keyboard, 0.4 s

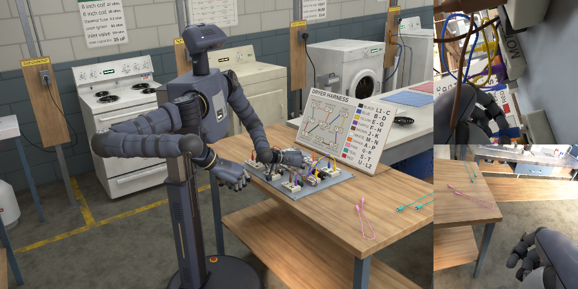R 8 592 1070, 7 94 33, 98 -1 -19, 13, tips 17 27 106, 17 67 108, 6 44 74, -10 40 66, -22 39 60. L 343 822 1671, 49 45 75, -85 6 52, 0, tips 14 -35 106, 19 -55 108, 7 -45 63, -10 -44 56, -22 -42 51. Base. Camera 865, -3 38 92, 100 8 0

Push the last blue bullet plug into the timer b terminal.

L> a8 f2 s1 thumb 0 -1 0 index 0 1 1
